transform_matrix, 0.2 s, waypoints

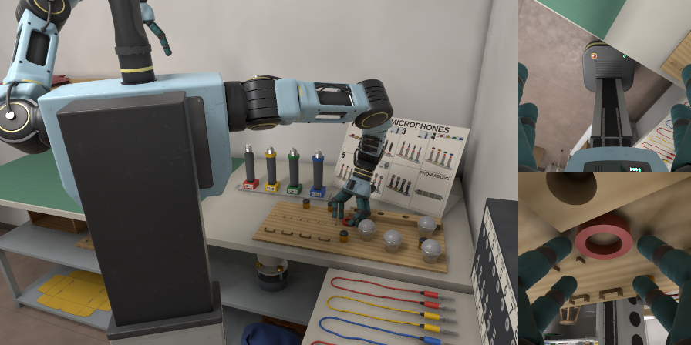R 269 -517 813, -24 42 -88, -86 -51 0, 48, tips 18 -32 131, 19 32 132, -19 32 131, -19 -32 131. L 482 38 1339, 0 0 -100, 0 -100 0, 112, tips 19 66 131, 19 -66 131, -19 -66 131, -19 66 131. Base. Camera -713 -133 1441, 91 -11 -40, -14 -99 -6
right matrix: 0.449 -0.860 -0.244 0.269 -0.752 -0.511 0.417 -0.517 -0.483 -0.003 -0.876 0.813; gripper: 0.048; thumb: 0.018 -0.032 0.131; index: 0.019 0.032 0.132; middle: -0.019 0.032 0.131; ring: -0.019 -0.032 0.131
left matrix: 1.000 0.000 -0.001 0.482 0.000 -1.000 0.001 0.038 -0.001 -0.001 -1.000 1.339; gripper: 0.112; thumb: 0.019 0.066 0.131; index: 0.019 -0.066 0.131; middle: -0.019 -0.066 0.131; ring: -0.019 0.066 0.131
base: 0.000 0.000 0.000

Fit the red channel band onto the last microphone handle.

right matrix: 0.448 -0.860 -0.244 0.270 -0.752 -0.511 0.417 -0.517 -0.483 -0.003 -0.876 0.813; gripper: 0.027; thumb: 0.018 -0.019 0.131; index: 0.019 0.019 0.132; middle: -0.019 0.020 0.131; ring: -0.019 -0.020 0.131
left matrix: 1.000 0.000 -0.001 0.482 0.000 -1.000 0.001 0.038 -0.001 -0.001 -1.000 1.338
